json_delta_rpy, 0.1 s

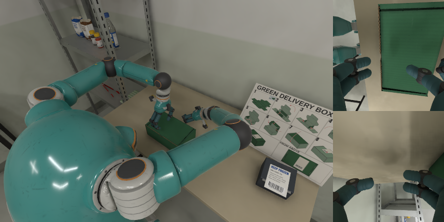R 588 -7 823, 20 74 -64, -97 25 0, 46, tips 0 -32 129, 12 31 130, -12 31 131. L 379 8 926, -13 0 -99, 99 -6 -13, 59, tips 0 39 138, 12 -37 138, -12 -37 139. Base. Camera -22 -418 1573, 51 50 -70, 64 -76 -7

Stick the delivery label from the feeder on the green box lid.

{"right": {"position": {"x": 1.0, "y": -24.3, "z": 11.3}}, "left": {"position": {"x": 6.1, "y": 7.5, "z": 2.5}, "rotation": {"roll": -1.4, "pitch": -1.9, "yaw": -6.0}, "grip": 0.48}}
